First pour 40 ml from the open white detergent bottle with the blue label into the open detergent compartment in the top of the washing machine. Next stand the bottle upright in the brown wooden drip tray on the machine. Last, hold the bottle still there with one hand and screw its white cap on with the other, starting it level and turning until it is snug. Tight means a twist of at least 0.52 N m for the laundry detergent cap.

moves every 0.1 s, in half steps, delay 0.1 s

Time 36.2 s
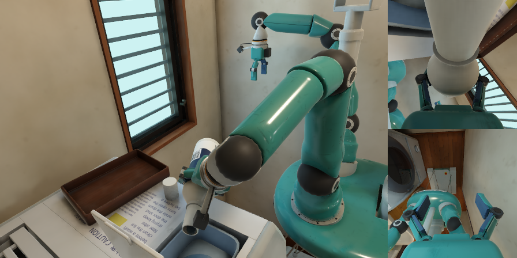C526 R568577527500600500560500580096e633537503 L496594368468570563414450511069e568535376

hold
hold
hold
hold
L502494499503500500500
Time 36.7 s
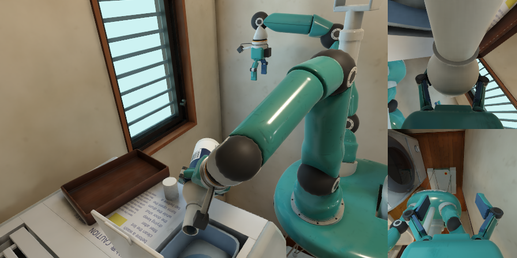C526 R568577527500600500560500580096e633537503 L496594368468570563414450511069e568535376

hold
hold
L500496500
hold
hold
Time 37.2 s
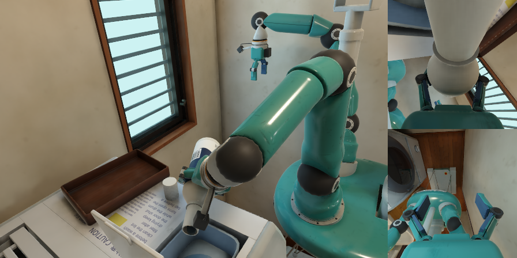C526 R568577527500600500560500580096e633537503 L496593368468570564414450511069e568535376

hold
hold
hold
hold
hold
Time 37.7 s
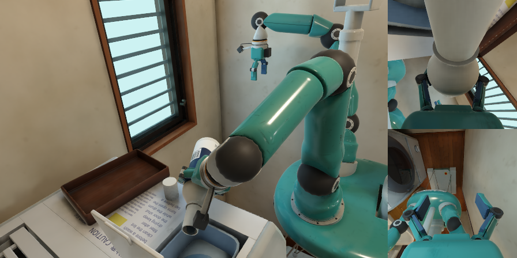C526 R568577527500600500560500580096e633537503 L496593368468570564414450511069e568535376

hold
hold
hold
hold
hold
